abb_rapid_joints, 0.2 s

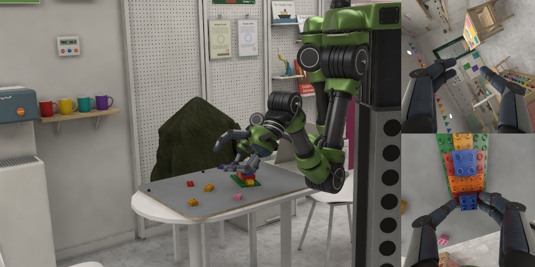R joints 33 -16 125 28 -83 135, 365 -348 811, -4 0 -100, -96 -26 4, 40, tips 0 -29 145, 12 28 146, -12 28 146. L joints 46 12 135 0 -107 -45, 491 550 1113, 91 28 -29, -39 38 -84, 43, tips 0 30 145, 12 -29 146, -12 -29 146. Torso joints 589. Base. Camera 512 1730 1422, 3 -98 -20, -100 -2 -4
T_ROB_R: MoveAbsJ [33.0,-16.2,125.3,27.6,-82.9,135.0], vmax, fine, tool0;
T_ROB_R: g_MoveTo 39.9;
T_ROB_R: Set_thumb [0.0,-29.1,145.4];
T_ROB_R: Set_index [11.5,27.9,146.2];
T_ROB_R: Set_middle [-11.5,27.9,146.4];
T_ROB_L: MoveAbsJ [45.9,11.9,134.9,0.2,-106.6,-45.3], vmax, fine, tool0;
T_ROB_L: g_MoveTo 42.8;
T_ROB_L: Set_thumb [0.0,30.5,145.3];
T_ROB_L: Set_index [11.5,-29.4,146.3];
T_ROB_L: Set_middle [-11.5,-29.4,146.3];
Set_torso [589.1];
Set_base [0.0,0.0,0.0];

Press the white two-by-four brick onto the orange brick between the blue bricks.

T_ROB_R: MoveAbsJ [34.8,-14.5,126.7,29.3,-87.5,132.9], vmax, fine, tool0;
T_ROB_R: g_MoveTo 58.7;
T_ROB_R: Set_thumb [0.0,-42.1,145.4];
T_ROB_R: Set_index [11.5,40.9,146.2];
T_ROB_R: Set_middle [-11.5,40.9,146.4];
T_ROB_L: g_MoveTo 43.1;
T_ROB_L: Set_thumb [0.0,30.2,145.5];
T_ROB_L: Set_index [11.5,-29.7,146.3];
T_ROB_L: Set_middle [-11.5,-29.7,146.3];
